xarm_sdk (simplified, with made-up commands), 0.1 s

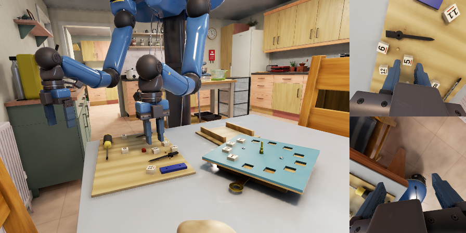R 590 -149 102, 0 0 -100, 0 -100 0, 94. L 520 200 57, 0 1 -100, 80 -60 0, 31. Base. Camera 1005 506 267, -88 -42 -24, -42 91 -5
right.set_servo_cartesian([590.4, -148.7, 102.4, 179.9, 0.0, 0.1])
right.set_gripper_position(850)
left.set_servo_cartesian([520.5, 200.1, 57.1, -179.9, -0.5, 53.3])
left.set_gripper_position(277)
base.move(0.0, 0.0, 0.0)

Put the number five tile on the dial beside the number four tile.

right.set_servo_cartesian([590.3, -148.1, 102.5, 179.9, 0.0, 0.1])
left.set_servo_cartesian([520.9, 200.4, 52.9, -180.1, -0.3, 53.2])
base.move(-0.1, 0.0, 0.0)
